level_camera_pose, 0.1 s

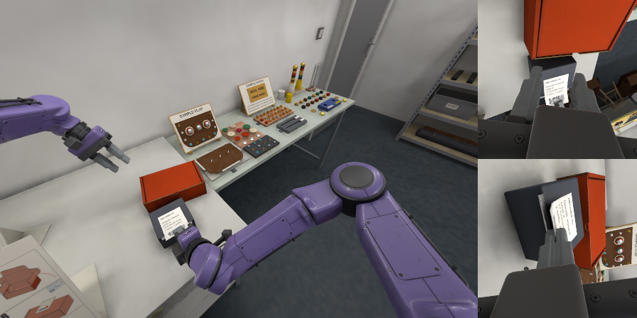R -179 530 256, -62 49 61, -28 -87 41, 0. L -388 412 430, 48 88 1, 80 -44 41, 36. Base. Head -2 42. Camera 632, 0 67 74, 100 0 0
R455632314438549561472413541000 L403603358548588501580456541036 B500500500 E500500

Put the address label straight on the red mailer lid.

R458624310439550561471414542000 L403603357548588501580456541036
